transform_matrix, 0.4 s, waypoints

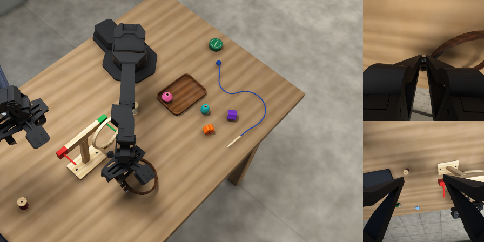R 281 -66 289, -4 2 -100, -3 100 2, 66. L 483 114 92, 12 -18 -98, -11 98 -19, 7. Camera 1015 -270 1522, -35 40 -85, 64 76 10
right matrix: -0.999 -0.033 -0.043 0.281 -0.034 0.999 0.023 -0.066 0.042 0.024 -0.999 0.289; gripper: 0.066
left matrix: -0.987 -0.112 0.116 0.483 -0.131 0.975 -0.177 0.114 -0.093 -0.190 -0.977 0.092; gripper: 0.007

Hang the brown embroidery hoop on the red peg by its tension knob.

right matrix: -0.999 -0.035 -0.042 0.281 -0.036 0.999 0.022 -0.066 0.042 0.023 -0.999 0.289
left matrix: -0.993 0.082 -0.090 0.477 0.115 0.874 -0.473 0.103 0.040 -0.480 -0.876 0.139; gripper: 0.002
